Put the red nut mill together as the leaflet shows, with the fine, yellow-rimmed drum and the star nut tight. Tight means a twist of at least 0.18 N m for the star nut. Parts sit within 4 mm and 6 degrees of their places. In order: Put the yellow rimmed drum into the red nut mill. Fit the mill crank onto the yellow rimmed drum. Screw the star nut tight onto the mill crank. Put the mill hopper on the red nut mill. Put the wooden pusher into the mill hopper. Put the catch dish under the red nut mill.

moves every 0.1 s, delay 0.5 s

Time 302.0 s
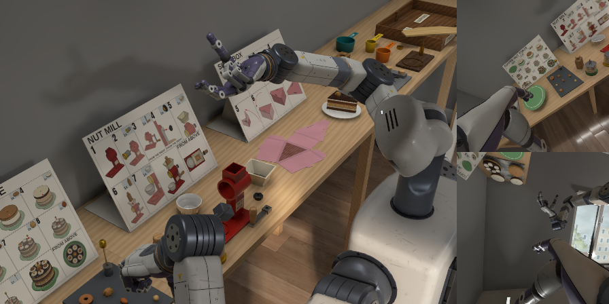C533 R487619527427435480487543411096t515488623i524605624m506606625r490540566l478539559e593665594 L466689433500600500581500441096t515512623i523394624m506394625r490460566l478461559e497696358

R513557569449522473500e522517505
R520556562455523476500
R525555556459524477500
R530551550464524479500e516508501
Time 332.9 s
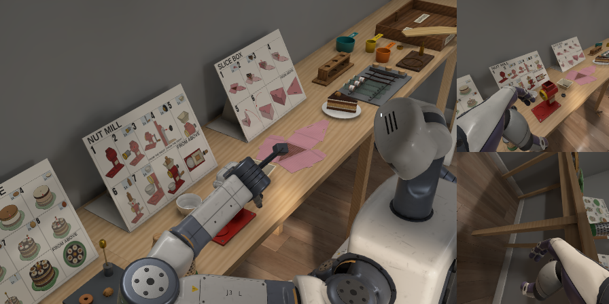C533 R534811532475582551410500456050t515514625i524579626m506579626r490541566l478539559e622750578 L512703525527591532557511419075t515498625i524409625m506408626r490460566l479461559e465677420

L508497498497510504500
L502499500499504501500
L500500500
hold
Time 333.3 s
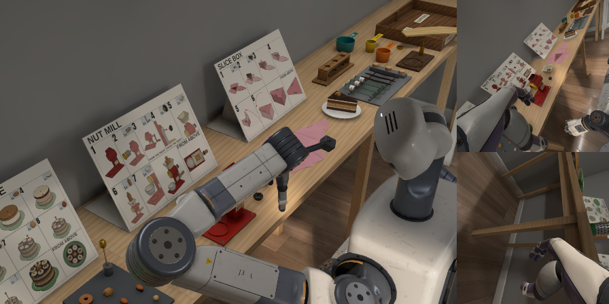C533 R534811532475582551410500457050t515514625i524579626m506579626r490541566l478539559e622750578 L526693511506600504527503404075t515498625i524409625m506408626r490460566l479461559e470658425

hold
B500499500
B500495500
B500490500
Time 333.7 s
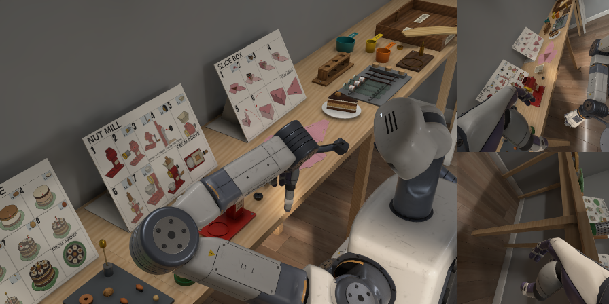C533 R534811532475582551410500457050t515514625i524579626m506579626r490541566l478539559e622750578 L529692509500600500515500401075t515498625i524409625m506408626r490460566l479461559e472655429

B500484500
B500479500
B500474501
B500469501
B500465500
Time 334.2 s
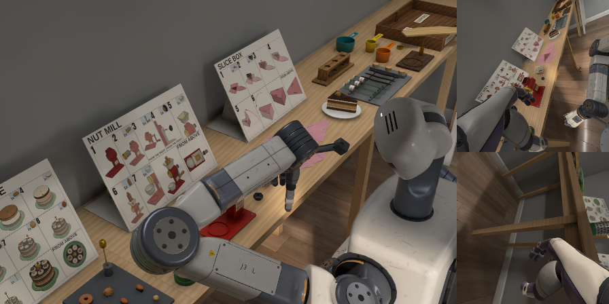C533 R534811533475582551410500457050t515514625i524579626m506579626r490541566l478539559e622750579 L530692510500600500515500401075t515498625i524409625m506408626r490460566l479461559e472655429

B500460500
B500455501
B499451501
B499448501
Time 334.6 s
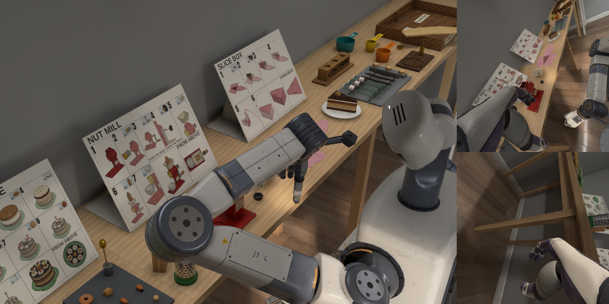C533 R540811541475582551410500456050t515514625i524579626m506579626r490541566l478539559e627750586 L536692518500600500515500401075t515498625i524409625m506408626r490460566l479461559e477655436

B500444501
B500441501
B500437500
B499434500
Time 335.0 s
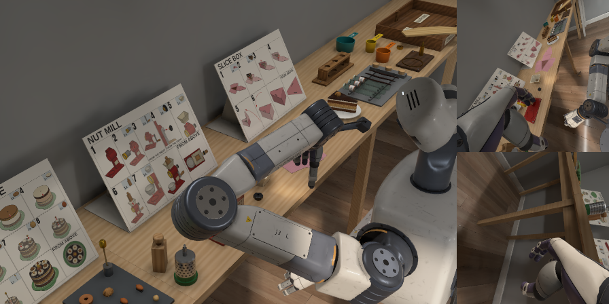C533 R551811556475582551410500456050t515514625i524579626m506579626r490541566l478539559e637750600 L547692533500600500515500401075t515498625i524409625m506408626r490460566l479461559e488655450

B499433501
B500431501
B499428501
B499427501
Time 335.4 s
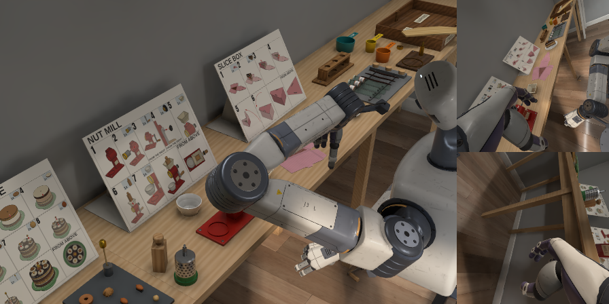C533 R565811576475582551410500456050t515514625i524579626m506579626r490541566l478539559e651750619 L561692553500600500515500401075t515498625i524409625m506408626r490460566l479461559e502655469

B499427501
B499427501
B500427501
B499427501
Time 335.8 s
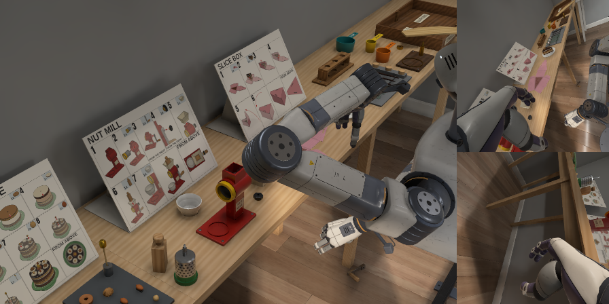C533 R583811600475582551410500456050t515514625i524579626m506579626r490541566l478539559e669750643 L579692577500600500515500401075t515498625i524409625m506408626r490460566l479461559e520655493

B498427501
B499427501
B499429501
B499431501
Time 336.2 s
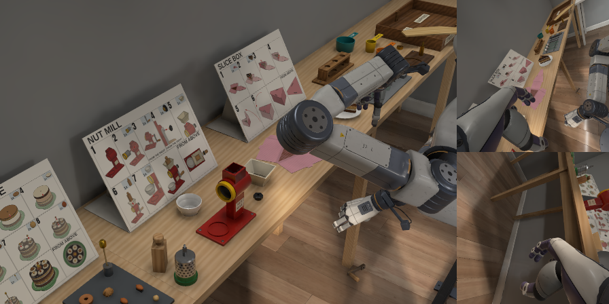C533 R602811626475582551410500456050t515514625i524579626m506579626r490541566l478539559e688750669 L599692603500600500516500401075t515498625i524409625m506408626r490460566l479461559e539655518

B499434501
B499436501
B499438501
B498442501
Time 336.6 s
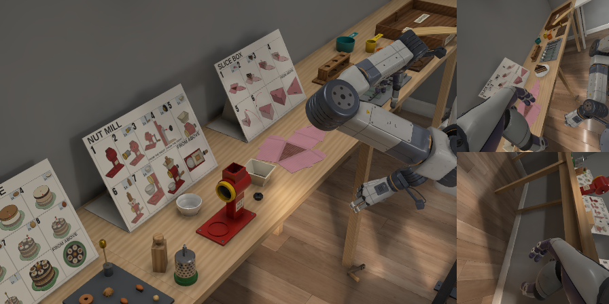C533 R621811651474582551411500455050t515514625i524579626m506579626r490541566l478539559e706750695 L618692628500600500516500401075t515498625i524409625m506408626r490460566l479461559e558655543

B499446501
B499450500
B499454500
B499458501
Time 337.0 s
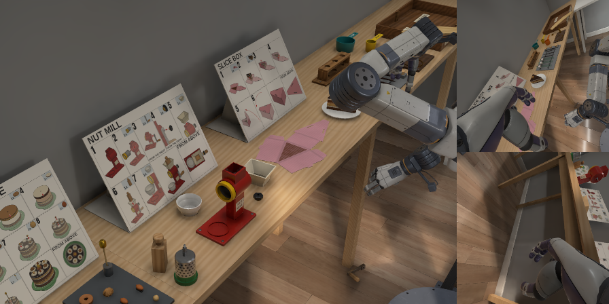C533 R638811674474582551411500455050t515514625i524579626m506579626r490541566l478539559e723750719 L634692651500600500516500401075t515498625i524409625m506408626r490460566l479461559e576655567

B499462501
B500467500
B499472500
B499477500
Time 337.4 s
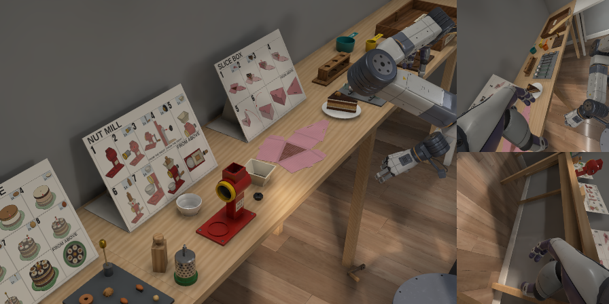C533 R652811693474582551411500455050t515514625i524579626m506579626r490541566l478539559e738750738 L648692670500600500517500401075t515498625i524409625m506408626r490460566l479461559e591655586

B500482500
B500487500
B500492501
hold
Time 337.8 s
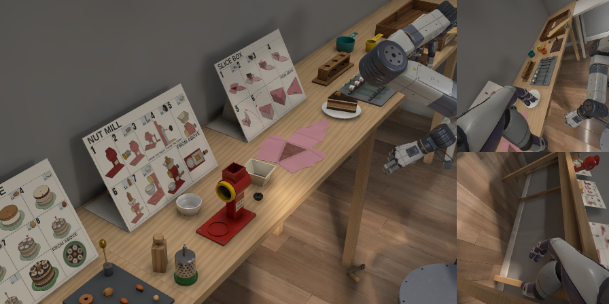C533 R661811706474582551411500455050t515514625i524579626m506579626r490541566l478539559e747750752 L658692683500600500517500401075t515498625i524409625m506408626r490460566l479461559e600655599

hold
hold
R500501500 L500501500
R500504501e500504500 L500504501e500504500
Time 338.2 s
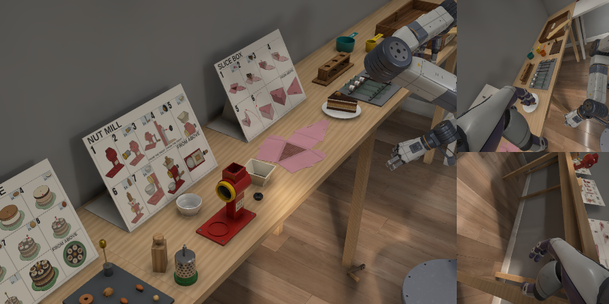C533 R666811711474582551411500455050t515514625i524579626m506579626r490541566l478539559e752750758 L662692688500600500517500401075t515498625i524409625m506408626r490460566l479461559e606655606

R500507500e500508500 L500507501e500507500
R500511500e500511500 L500511500e500511500
R500513500e500514500 L500513499e500514500
R500517500e500517500 L500517500e500518500
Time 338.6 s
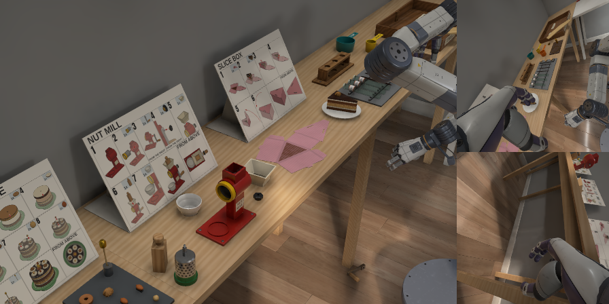C533 R665811711474582551411500455050t515514625i524579626m506579626r490541566l478539559e753750759 L662692688500600500517500401075t515498625i524409625m506408626r490460566l479461559e606655606

R500520500e500520500 L500521500e500520500
R500524500e500522499 L500524500e500522500
R500527500e500523499 L500526500e499524500
R500527500e500524499 L500526500e499524501
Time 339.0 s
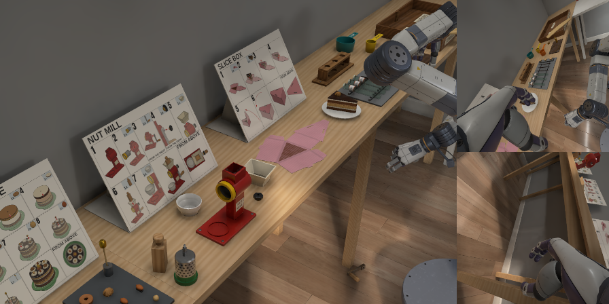C533 R666814711474582551411500455050t515514625i524579626m506579626r490541566l478539559e753753759 L662695688500600500517500401075t515498625i524409625m506408626r490460566l479461559e606658606

R500523500e500523500 L500523500e500523500
R500522500e500523500 L500523500e500523500
R500523500e500522500 L500523500e500522500
R500522500e500522500 L500522500e500522500
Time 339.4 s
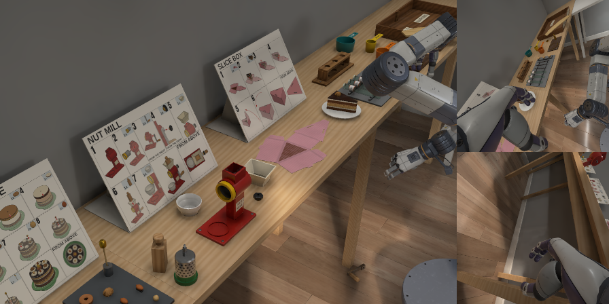C533 R666823711474582551411500455050t515514625i524579626m506579626r490541566l478539559e753761759 L662704688500600500517500401075t515498625i524409625m506408626r490460566l479461559e606666606

R500522500e500522500 L500521500e500522500
R500522500e500522500 L500521500e500522500
R500521500e500521500 L500521500e500521500
R500520500e500521500 L500521500e500521500
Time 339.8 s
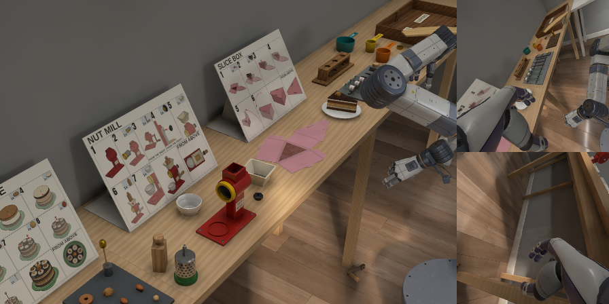C533 R666833711474582551411500455050t515514625i524579626m506579626r490541566l478539559e753770758 L662714688500600500517500401075t515498625i524409625m506408626r490460566l479461559e606675607

R500521500e500521500 L500522500e500521500
R500522500e500521500 L500522500e500521500
R500521500e500521500 L500521500e500521500
R500521500e500521500 L500520500e500521500
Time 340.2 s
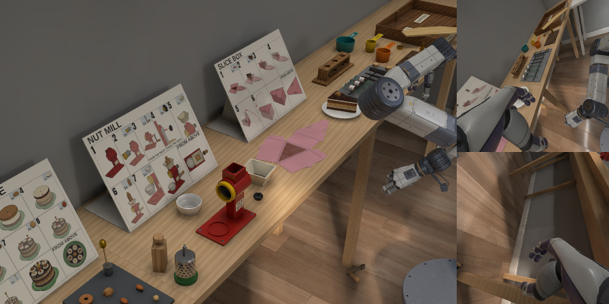C533 R666842711474582551411500455050t515514625i524579626m506579626r490541566l478539559e753779758 L662723688500600500517500401075t515498625i524409625m506408626r490460566l479461559e606684607

R500521500e500521500 L500520500e500521500
R500521500e500521500 L500521500e500521500
R500521500e500521500 L500521500e500521500
R500521500e500521500 L500521500e500521500
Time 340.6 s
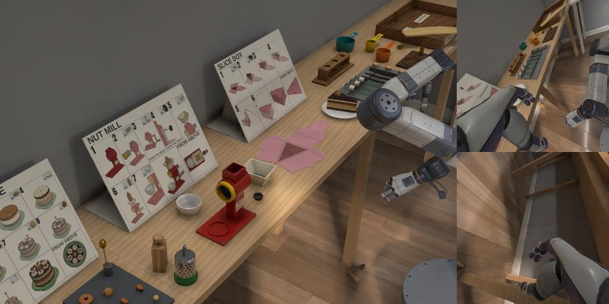C533 R665851711474582551411500455050t515514625i524579626m506579626r490541566l478539559e753788758 L662732688500600500517500401075t515498625i524409625m506408626r490460566l479461559e606693607

R500521500e500521500 L500521500e500521500
R500521500e500521500 L500521500e500521500
R500521500e500521500 L500521500e500521500
R500520500e500521500 L500521500e500521500
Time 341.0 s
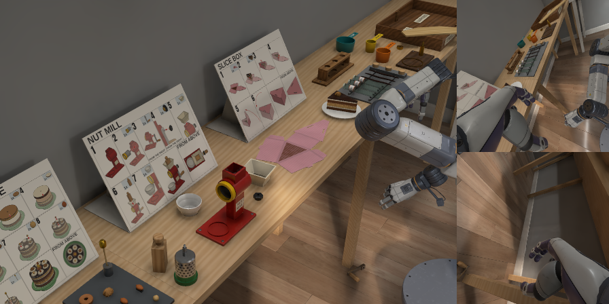C533 R665859711474582551411500455050t515514625i524579626m506579626r490541566l478539559e753796758 L662740688500600500517500401075t515498625i524409625m506408626r490460566l479461559e606702607

R500520500e500521500 L500521500e500521500
R500520500e500521500 L500520500e500521500
R500520500e500521500 L500519500e500520500
R500522500e500521500 L500521500e500521500
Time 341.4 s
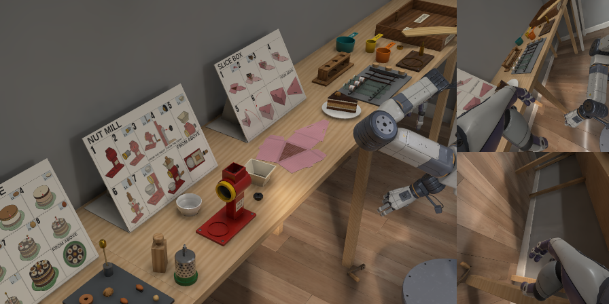C533 R665868711474582551411500455050t515514625i524579626m506579626r490541566l478539559e753805758 L662749688500600500517500401075t515498625i524409625m506408626r490460566l479461559e606710607

R500521500e500521500 L500521500e500521500
R500521500e500521500 L500522500e500521500
R500521500e500521500 L500522500e500521500
R500522500e500521500 L500521500e500521500
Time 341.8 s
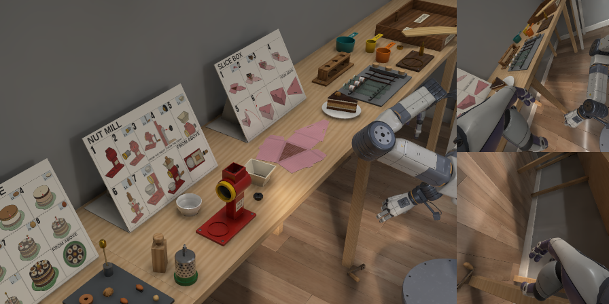C533 R665876711474582551411500455050t515514625i524579626m506579626r490541566l478539559e753814758 L662757688500600500517500401075t515498625i524409625m506408626r490460566l479461559e606719607

R500521500e500521500 L500521500e500521500
R500521500e500521500 L500520500e500521500
R500521500e500521500 L500521500e500521500
R500521500e500521500 L500520500e500521500
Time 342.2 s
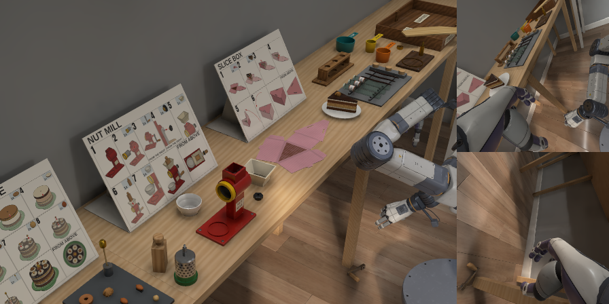C533 R665885711474582551411500455050t515514625i524579626m506579626r490541566l478539559e753822758 L662766688500600500517500401075t515498625i524409625m506408626r490460566l479461559e606727607

R500521500e500521500 L500522500e500521500
R500520500e500521500 L500521500e500521500
R500520500e500521501 L500521500e500521500
R500520500e500521501 L500519500e501521500
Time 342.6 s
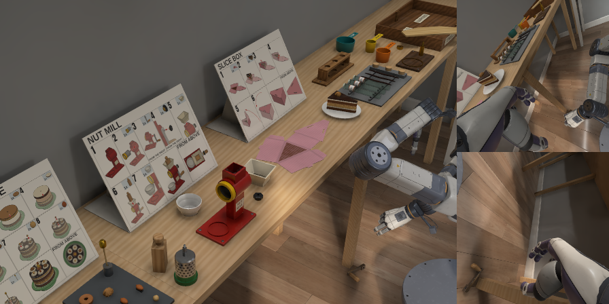C533 R665894711474582551411500455050t515514625i524579626m506579626r490541566l478539559e753831758 L662775688500600500517500401075t515498625i524409625m506408626r490460566l479461559e606736607

R500518500e500521501 L500517500e501520500
R500515500e500519502 L500515500e501518499
R500512500e500514501 L500512500e501514500
R500508500e500509501 L500508500e500509500
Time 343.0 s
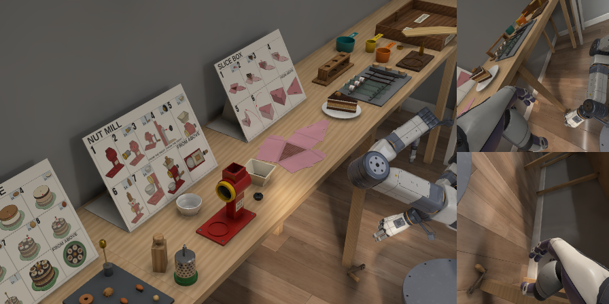C533 R665902711474582551411500455050t515514625i524579626m506579626r490541566l478539559e753839758 L662783688500600500517500401075t515498625i524409625m506408626r490460566l479461559e606745607

R500504500 L500505500
hold
R500501500
hold
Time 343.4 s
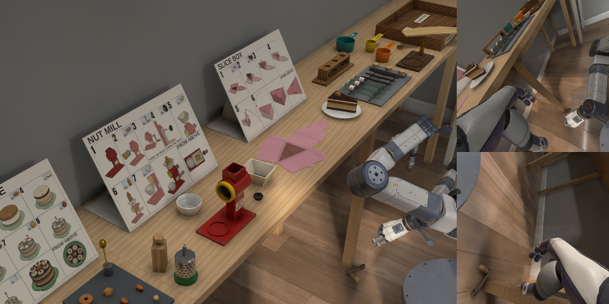C533 R665909711474582551411500455050t515514625i524579626m506579626r490541566l478539559e753848759 L662790688500600500517500401075t515498625i524409625m506408626r490460566l479461559e606753606

hold
hold
R500502500 L500502500
R500507500e500507500 L500507500e500507500
R500514500e500515500 L500514500e500514500
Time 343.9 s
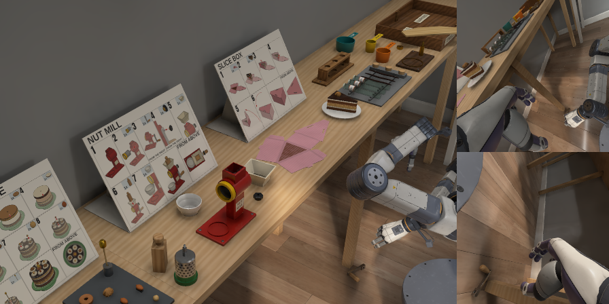C533 R665911711474582551411500455050t515514625i524579626m506579626r490541566l478539559e753850759 L662792688500600500517500401075t515498625i524409625m506408626r490460566l479461559e606755606

R500522500e500521500 L500522500e500521500
R500527500e500523499 L500526500e499523500
R500527500e501523499 L500527500e499524500
R500523500e501522499 L500524500e500522500
R500521500e500521500 L500521500e500521500
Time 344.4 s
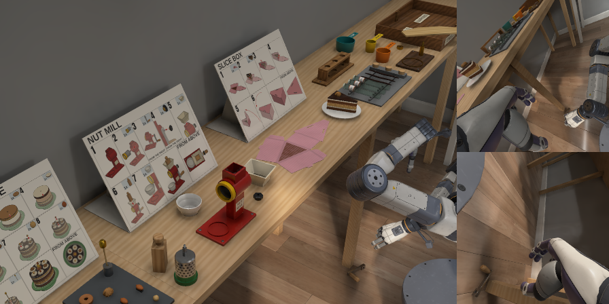C533 R666913711474582551411500455050t515514625i524579626m506579626r490541566l478539559e753851759 L662794688500600500517500401075t515498625i524409625m506408626r490460566l479461559e606756607

R500522500e500521500 L500521500e500521500
R500520500e500521501 L500519500e500521500
R500520500e500521501 L500520500e500521500
R500521500e500521501 L500521500e500521500
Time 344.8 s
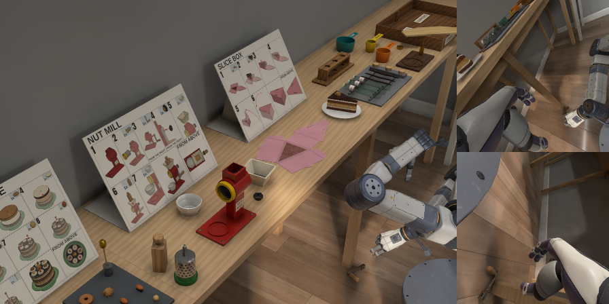C533 R665923711474582551411500455050t515514625i524579626m506579626r490541566l478539559e753860758 L662804688500600500517500401075t515498625i524409625m506408626r490460566l479461559e606765607

R500522500e500521500 L500522500e500521500
R500521500e500521500 L500521500e500521500
R500518500e500520501 L500518500e501520500
R500512500e500517502 L500512500e501516500
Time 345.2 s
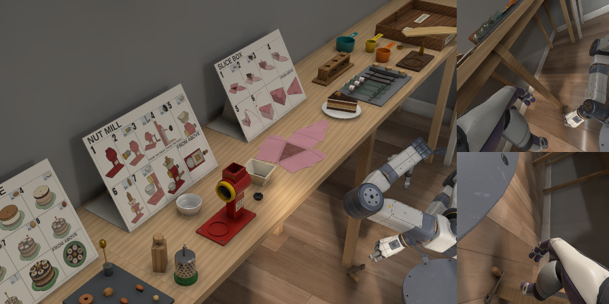C533 R665931711474582551411500455050t515514625i524579626m506579626r490541566l478539559e753869758 L662812688500600500517500401075t515498625i524409625m506408626r490460566l479461559e606774607

hold
hold
hold
hold
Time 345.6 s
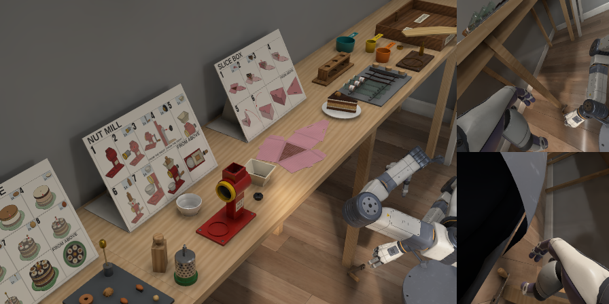C533 R666940711474582551411500455050t515514625i524579626m506579626r490541566l478539559e753877758 L662821688500600500517500401075t515498625i524409625m506408626r490460566l479461559e606782607

hold
R494496507
R486493515500499500500
R475498527500498500500
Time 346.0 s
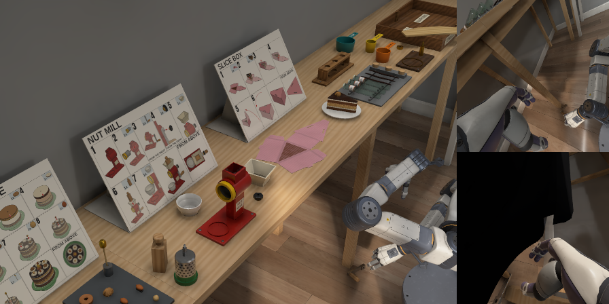C533 R665942711474582551411500455050t515514625i524579626m506579626r490541566l478539559e753881759 L662823688500600500517500401075t515498625i524409625m506408626r490460566l479461559e606786606

R470510534500496500500
R474529533500495500500
R482545526500495500500e491503498
R489552516500495500500e492511491
R494550510500496500500e494516486
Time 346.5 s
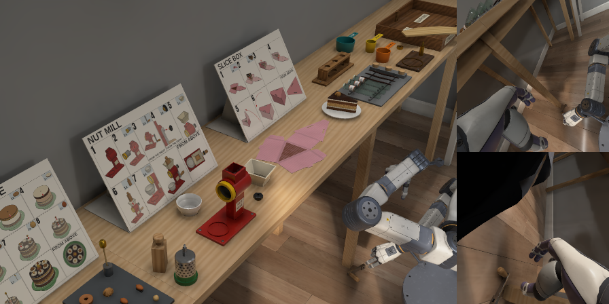C533 R663940714474582551411500454050t515514625i524579626m506579626r490541566l478539559e752880760 L662823688500600500517500401075t515498625i524409625m506408626r490460566l479461559e606786606

R499538504e498515486
R500524502500499501500e499510490
R500511500e500505495
Re500502498
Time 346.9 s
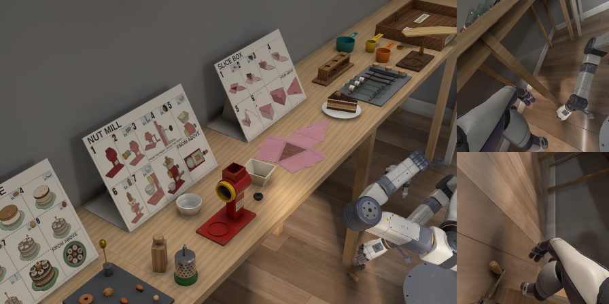C533 R653950727471582549414500449050t515514625i524579626m506579626r490541566l478539559e748878762 L662823688500600500517500401075t515498625i524409625m506408626r490460566l479461559e606786606

hold
hold
R499507500
R499514501500501500500
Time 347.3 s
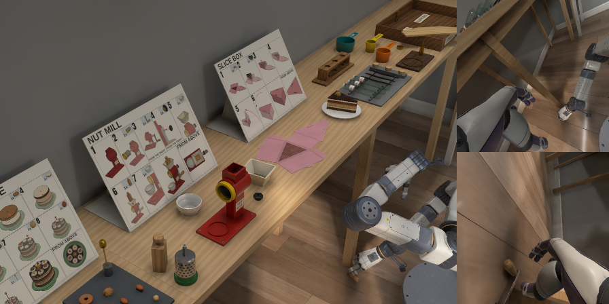C533 R651966729469582548416500446050t515514625i524579626m506579626r490541566l478539559e746883758 L662823688500600500517500401075t515498625i524409625m506408626r490460566l479461559e606786606

R498522501
R498525502500502500500
R499523501
R500517500
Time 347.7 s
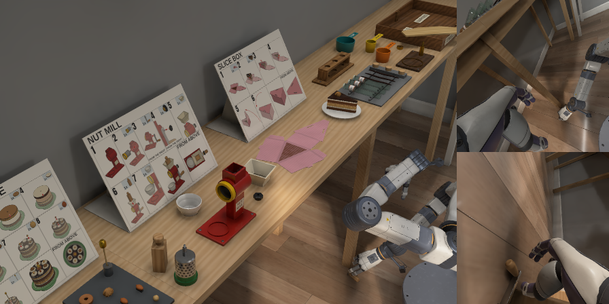C533 R651967729469582548416500446050t515514625i524579626m506579626r490541566l478539559e746883757 L662823688500600500517500401075t515498625i524409625m506408626r490460566l479461559e606786606

R500512500
R500508500
hold
hold
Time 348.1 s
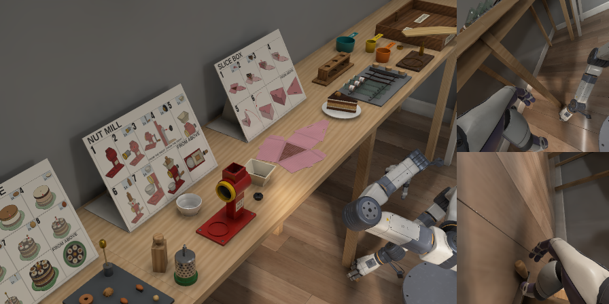C533 R651976730470582549415500448050t515514625i524579626m506579626r490541566l478539559e745888753 L662823688500600500517500401075t515498625i524409625m506408626r490460566l479461559e606786606

R501501500
hold
hold
Rt500513500i501488500m500487500
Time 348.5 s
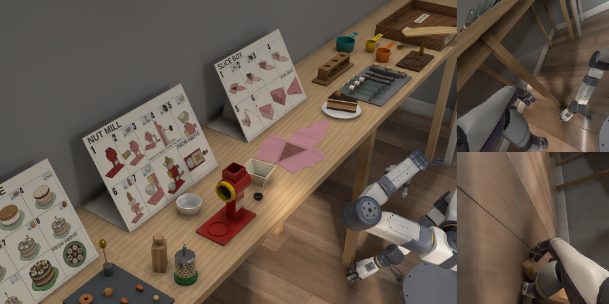C533 R651981730470582549415500448050t515514625i523579626m506579626r490541566l478539559e745891749 L662823688500600500517500401075t515498625i524409625m506408626r490460566l479461559e606786606

hold
Rt500513499i500487499m500486499
R501502501t500510499i500489499m500493499
Rt500503500i500493500m500494500
Rt500502500i500494500
Rt500499500i500498500m500499500
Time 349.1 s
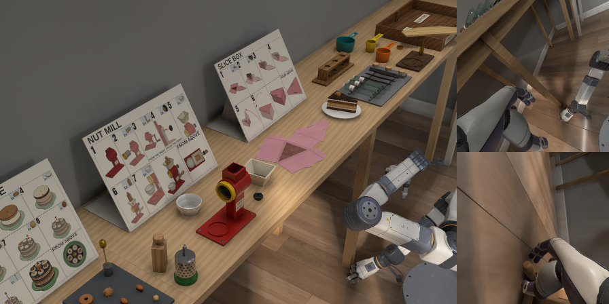C533 R651981730469582549415499448038t515521625i524575626m506572626r490541566l478539559e745891749 L662823688500600500517500401075t515498625i524409625m506408626r490460566l479461559e606786606

Rt501514496i499492497m500495497r500500499l501500499
Rt503527490i498485495m500489494r500500497l501500497
Rt504531486i498483493m499486492
R501499501t504530486i498483494m499486493r500500497l501500497
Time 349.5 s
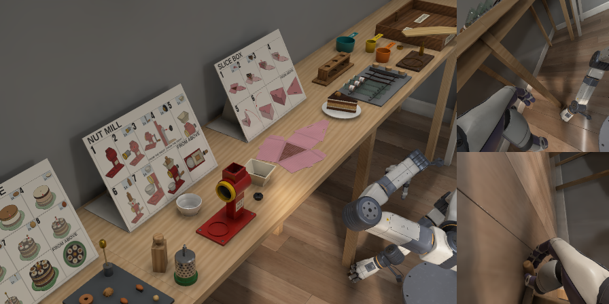C533 R650980730469582548415499447019t515530624i524566626m506562626r490541566l478539559e745891749 L662823688500600500517500401075t515498625i524409625m506408626r490460566l479461559e606786606

R502495500t504531486i498481493m499484492r500500497
R502489499t503528488i498482494m500486494l500500498
R502482499t502520493i498486496m500489496r500500497l500500498
R503477499t502519493i497487496m501490496l500500498
R504474498500499500500m500491496r500501497l500501498
